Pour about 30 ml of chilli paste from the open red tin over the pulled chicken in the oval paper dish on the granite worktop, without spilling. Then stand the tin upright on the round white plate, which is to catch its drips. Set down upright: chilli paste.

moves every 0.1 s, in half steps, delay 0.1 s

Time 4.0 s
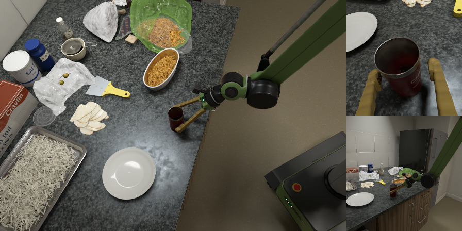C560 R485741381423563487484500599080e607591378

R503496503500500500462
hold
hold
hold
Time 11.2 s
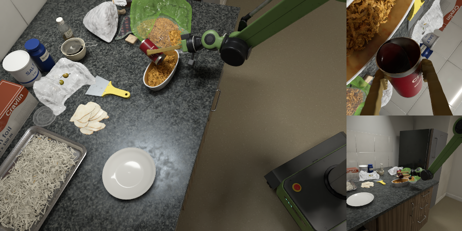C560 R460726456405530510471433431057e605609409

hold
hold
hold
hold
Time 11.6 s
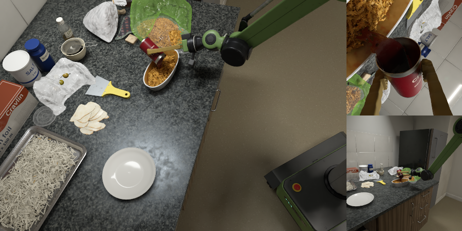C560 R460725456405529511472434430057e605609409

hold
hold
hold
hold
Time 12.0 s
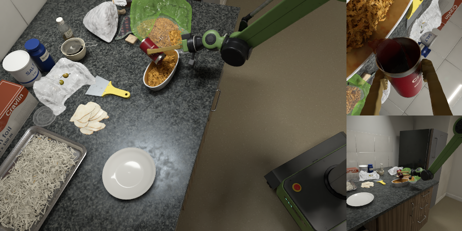C560 R460725456405529511472434430057e605609409

hold
hold
hold
hold
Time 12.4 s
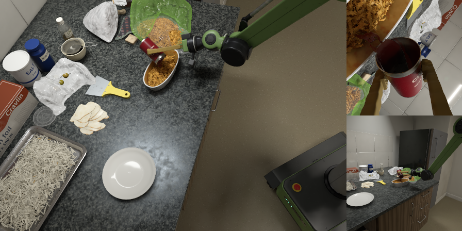C560 R460725456405529511472434430057e605609409

hold
hold
hold
hold
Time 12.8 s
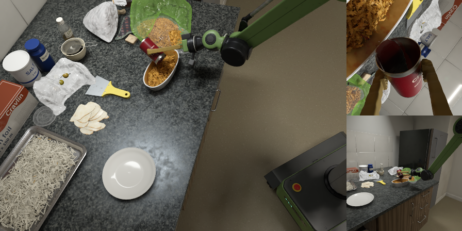C560 R460725456405529511472434430057e605609409

hold
hold
hold
hold
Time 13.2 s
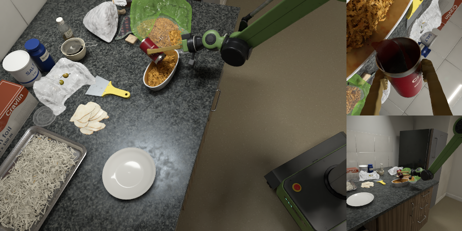C560 R460725456405529511472434430057e605609409

hold
hold
hold
hold
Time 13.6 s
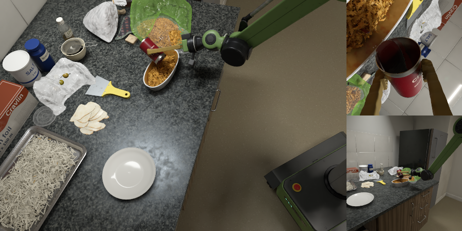C560 R460725456405529511472434430057e605609409

hold
hold
hold
hold
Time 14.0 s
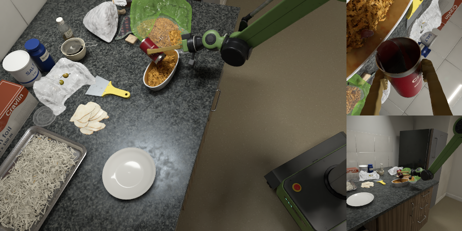C560 R460725456405529511472434430057e605609409

hold
hold
hold
hold
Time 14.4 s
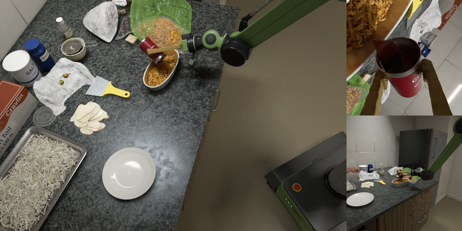C560 R460725456405529511472434430057e605609409

hold
hold
hold
hold
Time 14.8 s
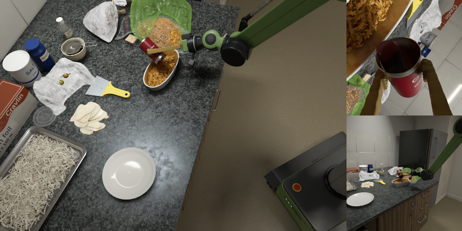C560 R460725456405529511472434430057e605609409

R501502504494502493500
R499506504486504485500
R498506509476506476500
R497506513468512468500
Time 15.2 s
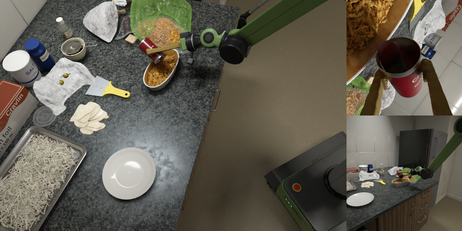C560 R460726457409540510463431438057e606606408

R500504518464518465500
R504502518460524468500
R507500515458528478500
R510496508457532489500
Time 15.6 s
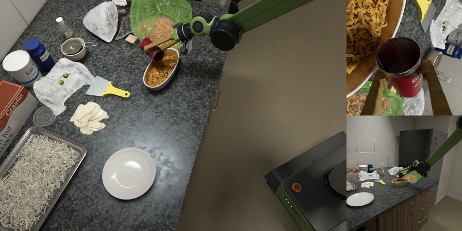C560 R460727460421561509441428463057e608603407

R509490496454536498500
R506486480453536502500
R499484457454534504500
R493482438452534504500
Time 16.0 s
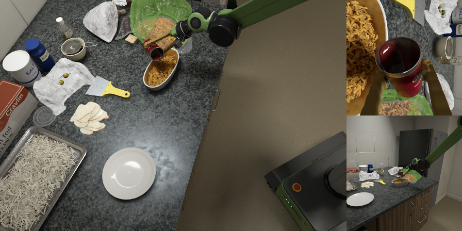C560 R461726457425565508435424505057e609600406

R490480416450532505500
R486480399450530505500
R484482387453526502500
R483484383457522501500
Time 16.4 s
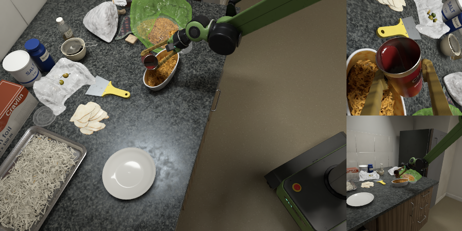C560 R458722434424565501445434551057e609595396

R483486383461520500500
R482490381463518500500
R482492379465514499500
R482494381467512499500
